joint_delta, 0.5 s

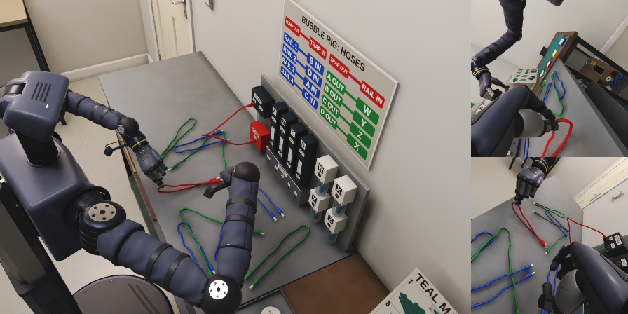R joints 78 75 -68 116 106 -65 -38, 458 -258 177, 13 -4 -99, 28 96 0, 12, tips 18 28 106, 17 66 108, 7 44 74, -10 40 66, -21 39 59. L joints 59 52 -79 128 92 -35 -54, 358 12 75, 24 -41 -88, 34 88 -32, 0, tips 15 -40 126, 16 -55 127, 6 -45 63, -10 -43 56, -22 -42 51. Torso joints 672. Base. Camera -78 -871 1157, 47 53 -71, 75 -66 0

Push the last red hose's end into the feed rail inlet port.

R500498499499499500501499t500500500i500500500m500500500r500500500l499500500 L375506526430665527254500t503471488i505530487m500500500r500500500l500500500 B500500500
